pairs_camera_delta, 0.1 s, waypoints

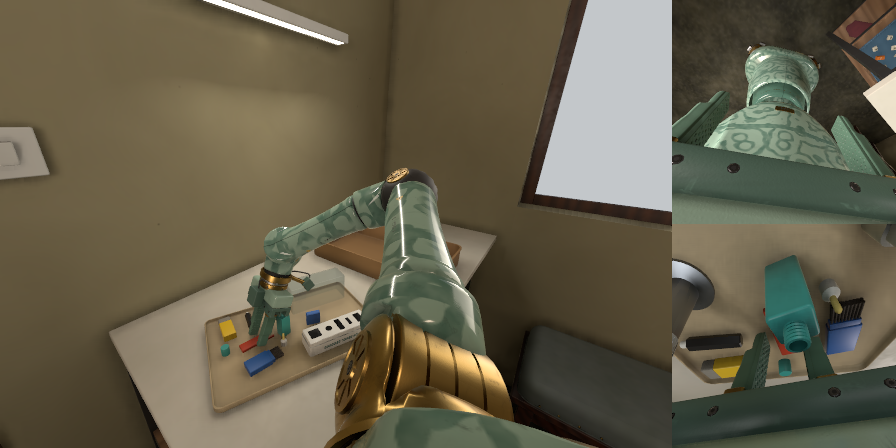R -176 250 602, -30 95 8, 65 27 -71, 33. L -186 254 -9, 12 93 34, 16 -36 92, 110. Base. Head -81 21. Camera 470, 0 -93 -36

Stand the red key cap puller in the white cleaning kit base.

R: position x=+0 y=+3 z=+1 rotation rx=+0.2 ry=+0.1 rz=+0.0 | L: position x=+0 y=+0 z=+0 rotation rx=+0.1 ry=-0.2 rz=+0.2 | base forward=+0 left=+0 turn_left=+0.1
